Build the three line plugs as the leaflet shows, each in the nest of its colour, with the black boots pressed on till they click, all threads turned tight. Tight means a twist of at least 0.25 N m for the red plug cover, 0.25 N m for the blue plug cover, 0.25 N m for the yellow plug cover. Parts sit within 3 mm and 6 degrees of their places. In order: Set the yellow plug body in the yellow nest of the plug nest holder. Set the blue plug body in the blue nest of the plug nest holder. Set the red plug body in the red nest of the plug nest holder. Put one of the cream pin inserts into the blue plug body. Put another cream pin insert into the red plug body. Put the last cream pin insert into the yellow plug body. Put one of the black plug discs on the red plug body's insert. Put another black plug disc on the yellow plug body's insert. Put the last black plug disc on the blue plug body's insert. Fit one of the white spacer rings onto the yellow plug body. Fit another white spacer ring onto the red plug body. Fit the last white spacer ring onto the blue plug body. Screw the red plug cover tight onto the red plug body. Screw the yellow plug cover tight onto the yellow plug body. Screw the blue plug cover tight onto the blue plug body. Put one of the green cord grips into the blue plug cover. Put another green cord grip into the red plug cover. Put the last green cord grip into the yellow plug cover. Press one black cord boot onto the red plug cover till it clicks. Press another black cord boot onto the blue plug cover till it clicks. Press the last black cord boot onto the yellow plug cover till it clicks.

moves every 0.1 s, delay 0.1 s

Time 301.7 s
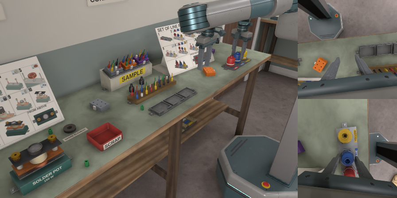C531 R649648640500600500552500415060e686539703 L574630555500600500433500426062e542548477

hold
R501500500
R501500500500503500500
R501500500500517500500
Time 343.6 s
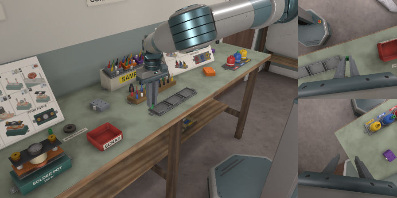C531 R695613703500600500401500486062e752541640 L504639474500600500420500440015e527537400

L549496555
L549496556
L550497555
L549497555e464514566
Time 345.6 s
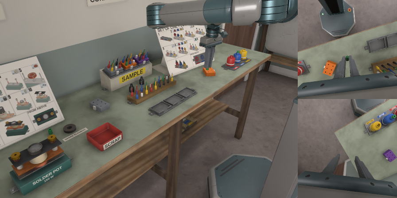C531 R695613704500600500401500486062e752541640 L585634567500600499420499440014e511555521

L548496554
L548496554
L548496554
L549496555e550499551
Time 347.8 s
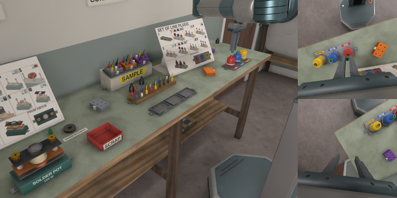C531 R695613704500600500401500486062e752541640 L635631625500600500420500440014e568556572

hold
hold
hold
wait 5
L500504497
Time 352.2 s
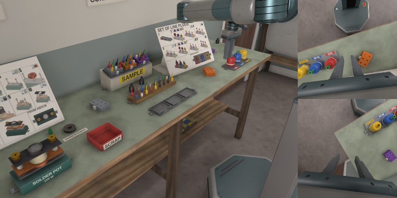C531 R696614702500600500401500487062e752541638 L621636603500600499420500440028e547559560

B484542482
B481550479
B478555477
B478556477
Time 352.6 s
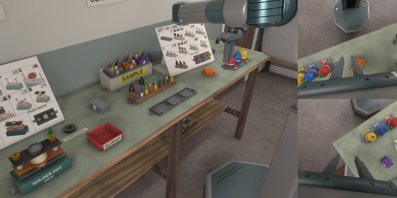C531 R696612682500600500400500492062e750540618 L615635587500600500417500445028e540559550

B479554477
B481548479
B484540483
B489529487
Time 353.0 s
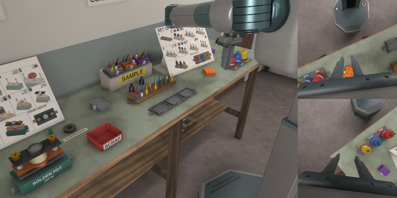C531 R695612658500600500400500499062e744541590 L609635569500600500413500450028e532559537

B494517492
hold
hold
hold
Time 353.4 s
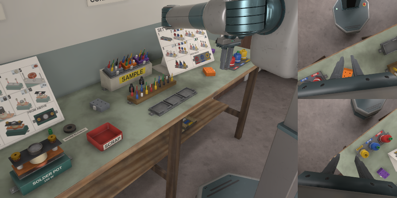C531 R695613652500600500400500501062e741541581 L606635565500600500412500452028e528559533

hold
hold
hold
hold
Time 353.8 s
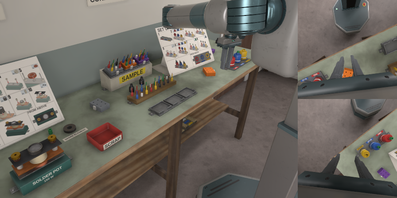C531 R695613652500600500400500501062e742541581 L607635565500600500412500452028e528559533

hold
hold
hold
hold
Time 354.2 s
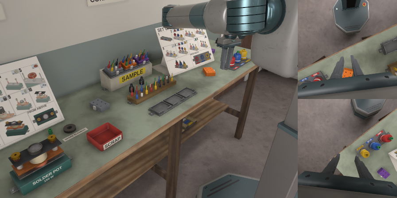C531 R695613652500600500400500501062e742541581 L607636565500600500412500452028e528559533

L494499495500500500504
L487500492
L473500485
L461501477
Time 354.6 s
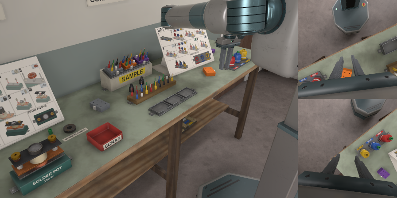C531 R695613652500600500400500501062e742541581 L604636564500600500412500452032e526559532

L449502470
L442502466e445498464
L438502464e445496460
L437502464e445494456
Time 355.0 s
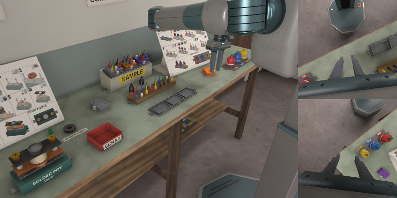C531 R695613652500600500400500501062e742541581 L588636555500600500412500452032e512560524

L437502464e447495452
L437502463e449494448
L436502463e451493444
L436502463e454492441
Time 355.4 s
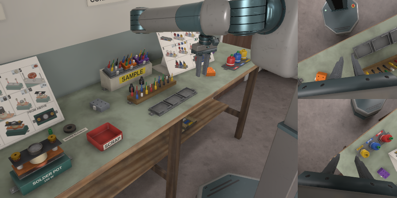C531 R695613652500600500400500501062e742541581 L568637544500600500412500452032e494558509

L436502463e457493437
L437502463e460490435
L437503463
L437503463
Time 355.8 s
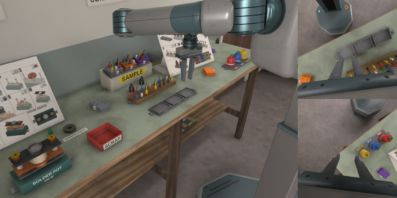C531 R695613652500600500400500501062e742541581 L547638532500600500412500452032e479555488

L436503463
L436502463
L436502463
L436502463e486487429
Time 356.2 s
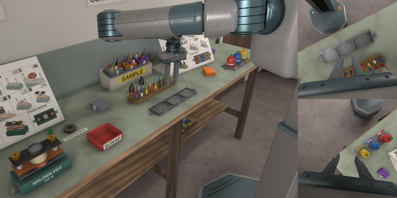C531 R695613652500600500400500501062e742541581 L526639521500600500412500452032e469552465

L437503463e491487433
L437503463e495487436
L437503464e498489438
L436502464e501489441
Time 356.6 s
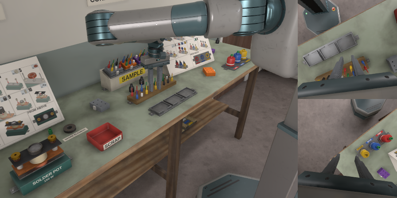C531 R695613652500600500400500501062e742541581 L508640511501600500412500452032e465548441

L436502464
L436502463
L437502463
L436502463
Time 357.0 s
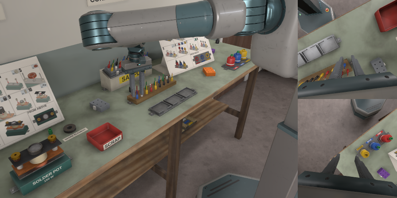C531 R695613652500600500400500501062e742541581 L485641498501600500412500452032e466545422

L437502464
L437503464
L437503463
L437502463
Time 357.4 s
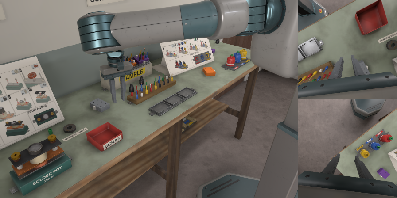C531 R695613652500600500400500501062e742541581 L464643487501600500412501452032e469543409

L436502464
L436502464
L437502463
L437502464
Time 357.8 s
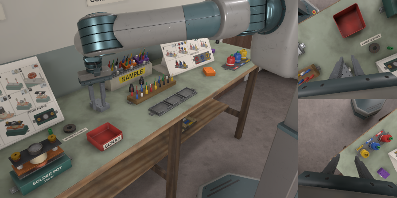C531 R695613652500600500400500501062e742541581 L446643477501600500412501452032e471542403

L437502464
L437502464
L437502464e495501513
L438502464
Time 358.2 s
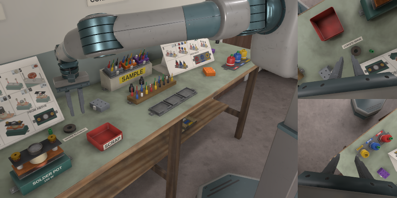C531 R695613652500600500400500501062e742541581 L423645465501600500412501452032e471542402

L440501466
L446500469
L458500476
L471500483
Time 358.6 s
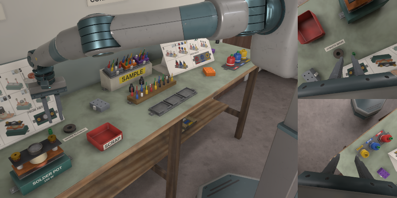C531 R695613652500600500400500501062e742541581 L404645454501600500412501452032e469544409

L484500490
hold
hold
hold
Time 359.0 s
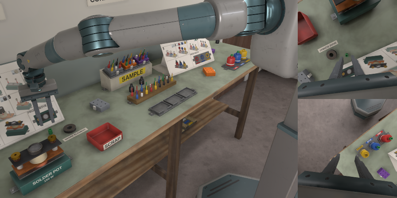C531 R695613652500600500400500501062e742541581 L398646451500600500412500452032e468546414

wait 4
L502498500
hold
hold
hold
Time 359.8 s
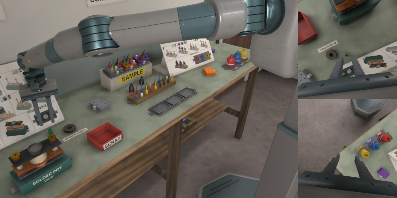C531 R695613652500600500400500501062e742541581 L398646451500600500412500452032e468546414

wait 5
L502505499
L502511499
L503520499
L503526499
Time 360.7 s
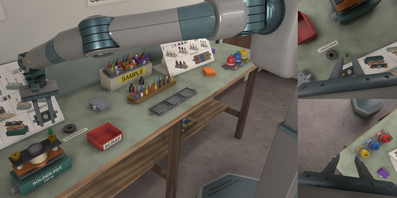C531 R695613652500600500400500501062e742541581 L398647451500600500412500452032e468546414

L503524499
L502518499
L501510499
hold
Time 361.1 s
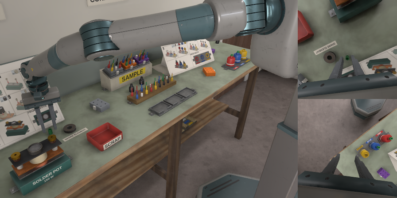C531 R695613652500600500400500501062e742541581 L399654451500600500412500452032e468550417

hold
hold
L501499500500500500477
hold
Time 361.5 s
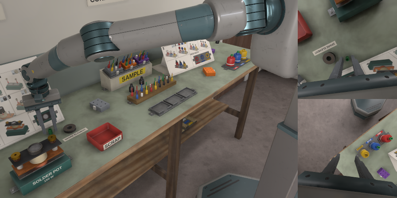C531 R695613652500600500400500501062e742541581 L399656451500600500412500452032e468551417

hold
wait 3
L501492499
L501485499
L506472500
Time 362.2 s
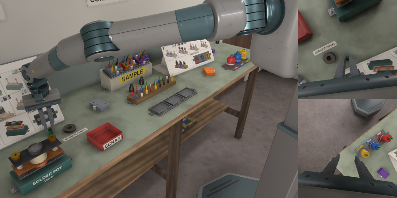C531 R695613652500600500400500501062e742541581 L399656451500600500412500452014e468550417

L514462503
L530460506
L547463511
L559467514
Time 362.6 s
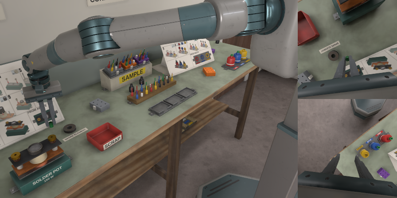C531 R695613652500600500400500501062e742541581 L401648451500600500412500452014e469545409

L564468516
L566469516
L566469516
L566470516
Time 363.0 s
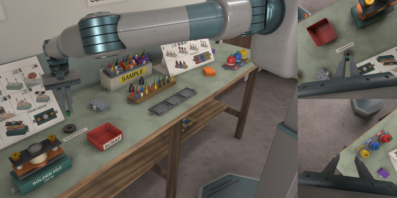C531 R695613652500600500400500501062e742541581 L422636457499600500412499452014e474540395

L566470516
L563471516
Re497500501 L557474514e506500488
L545480511
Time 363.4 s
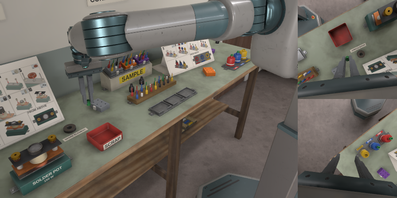C531 R695613652500600500400500501062e742541581 L442626462499600500412499452014e478537387

L532486507
L519492504
hold
hold
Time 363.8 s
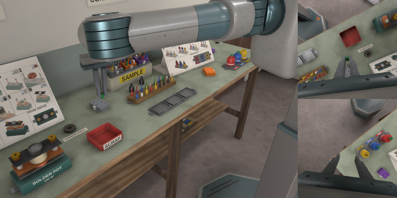C531 R695613652500600500400500501062e741541581 L454621465500600500412500452014e479537385

hold
hold
hold
B503496500
B508489500
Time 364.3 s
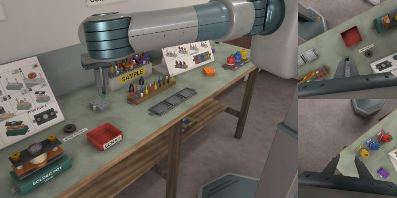C531 R695613652500600500400500501062e742541581 L455621465500600500412500452014e479537385

B514481500
B519474500
B525467500
B529461500
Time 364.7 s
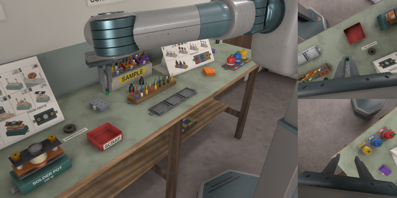C531 R697612658500600501400500501062e745541589 L458621471500600500412501452014e483537393

B533456500
B535452500
B538449500
B539447500
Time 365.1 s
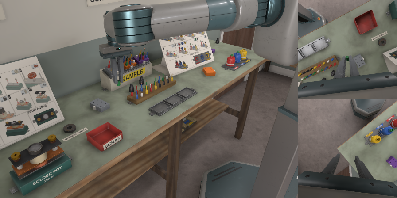C531 R709612682500600500400500501062e755541611 L469621495500600500412500452014e493537415

B540446499
B540446499
B539448500
B537450500
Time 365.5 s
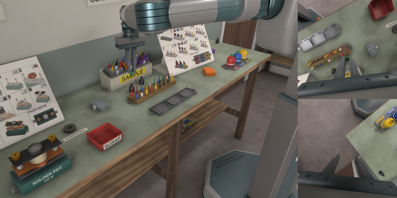C531 R722613709500600500400500501062e768541637 L482621522500600500412500452014e505537442

B535453500
B532458500
B528463500
B523469500
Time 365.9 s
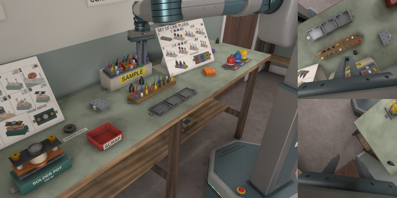C531 R732613730500600500400500501062e779541661 L492620543500600500412500452014e516537465

L499500497501500500500 B517476500
B512484500
B507491500
hold
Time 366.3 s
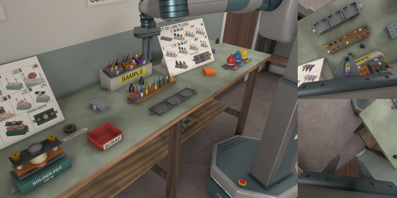C531 R739613745500600500400500501062e785541673 L499620559500600500412500452014e522537477

hold
hold
hold
hold
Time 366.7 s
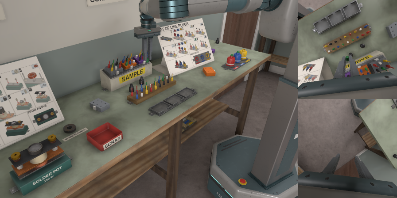C531 R739612745500600500400500501062e786541674 L499621558500600500412500452014e523537478

L501493500
L502486500
L506475501
L513470505
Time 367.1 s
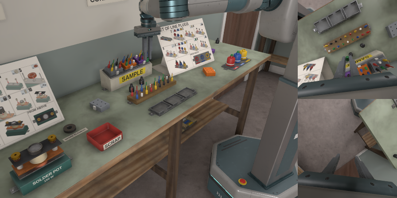C531 R739613746500600500400500501062e785541675 L499619559500600500412500452014e523537478

L528477515
L544490525
L556501532
L561506535
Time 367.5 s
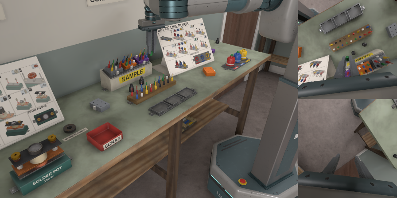C531 R739613746500600500400500501062e785541674 L506612563500600500412500452014e522537479

L563507535
L563507535
L563507535
L563507536e480506557
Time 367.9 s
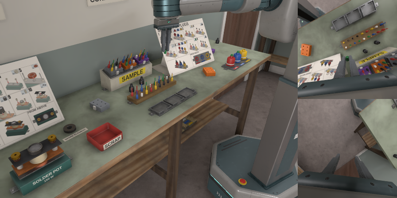C531 R739613746500600500400500501062e785541675 L526614575499600500412499452014e517538490

L563507536
L563507536
L563507535
L563508534
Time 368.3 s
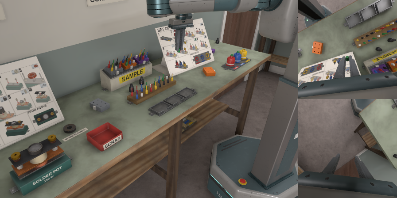C531 R739613746500600500400500501062e785541674 L546617587499600500412499452014e511541510

L563508535e496512584
L563508535e502512588
L563507535
L563507535
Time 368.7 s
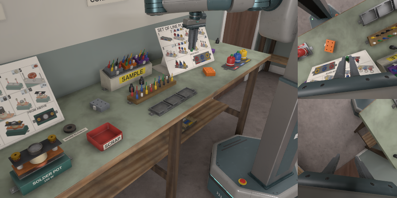C531 R739613746500600500400500501062e786541674 L566619598499600500412499452014e509545536

L563507535
L563507535
L563507535e533515584
L563507535e539513581
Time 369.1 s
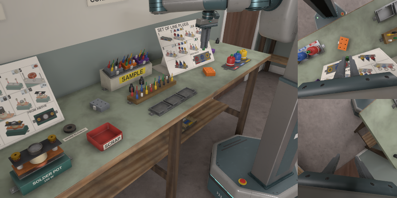C531 R739613746500600500400500501062e786541674 L587622610500600500412499452014e515550565

L562507535
L562508535
L562508535
L563508535
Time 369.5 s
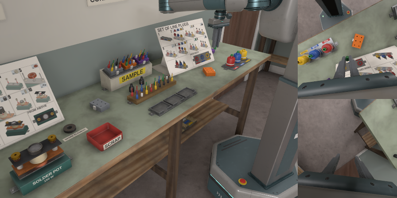C531 R739613746500600500400500501062e786541674 L604624620499600500412499452014e528554591

L563507535
L562507535
L562507535e558507547
L562507535
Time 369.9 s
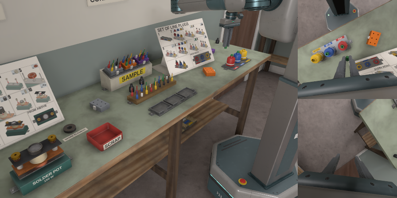C531 R739613746500600500400500501062e786541674 L625627632500600499412499452014e546559610

L562507535
L561507534
L558506532
L553506529
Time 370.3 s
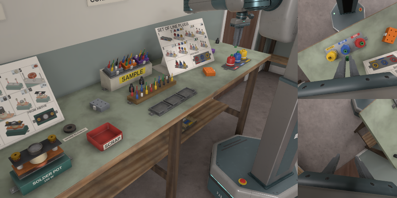C531 R739613746500600500400500501062e786541674 L645630644500600499412499452014e566561624

L542504523
L529503516
L516501509
hold
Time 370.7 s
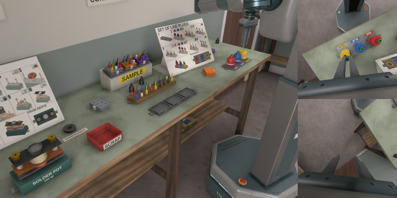C531 R739613746500600500400500501062e786541674 L663632654500600499412499452014e581562630

hold
hold
hold
hold
hold
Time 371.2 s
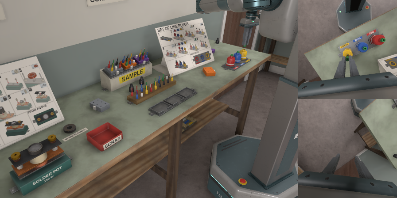C531 R739613746500600500400500501062e786541674 L664632655500600500412500452014e583563631

L499499498
L498499497
hold
hold
hold
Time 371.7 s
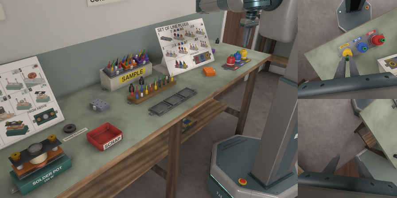C531 R739613746500600500400500501062e786541674 L664632655500600500412500452014e582563630

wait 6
L500504499
L500510499
L500513499
L500514499
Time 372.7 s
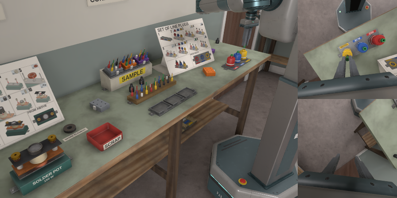C531 R739613746500600500400500501062e786541674 L664633655500600500412500452014e582564630

L500512499e503504500
L500511499
L499510499
L499512499
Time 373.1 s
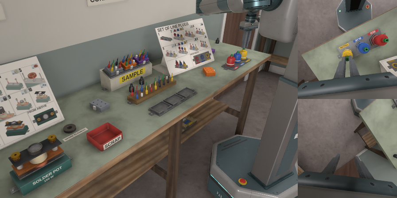C531 R739613746500600500400500501062e786541674 L664637655500600500412500452014e583565630

hold
hold
hold
L499505500
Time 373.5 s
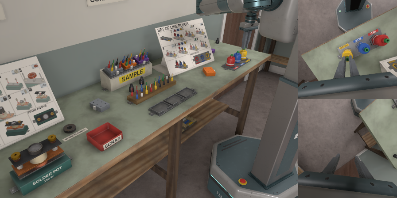C531 R739613746500600500400500501062e785541674 L664638654500600500412500452014e583565630

L500495499
L500485499
L500479498
L500479498
